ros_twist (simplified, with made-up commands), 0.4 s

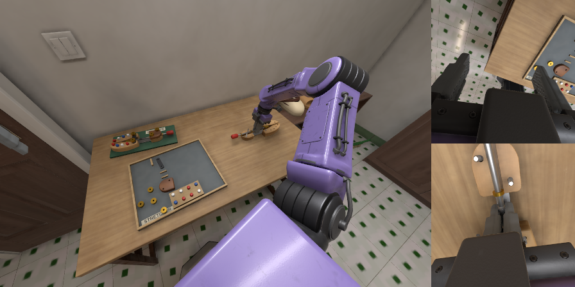R 427 -602 38, 2 10 -99, 97 -24 0, 7. L 601 240 316, 0 0 -100, 0 -100 0, 94. Base. Head -39 49. Camera 111 -50 598, 51 -41 -75, -63 -78 0

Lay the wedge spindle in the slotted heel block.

right_twist: {linear: {x: -0.005, y: -0.017, z: -0.005}, angular: {x: 0.02, y: -0.01, z: 0.00}}
right_gripper: {position: 0.000}
left_twist: {linear: {x: 0.000, y: 0.000, z: 0.000}, angular: {x: 0.00, y: 0.00, z: 0.00}}
left_gripper: {position: 0.094}
cmd_vel: {linear: {x: 0.000, y: 0.000}, angular: {z: 0.000}}
head: {pan: 0.00, tilt: 0.00}
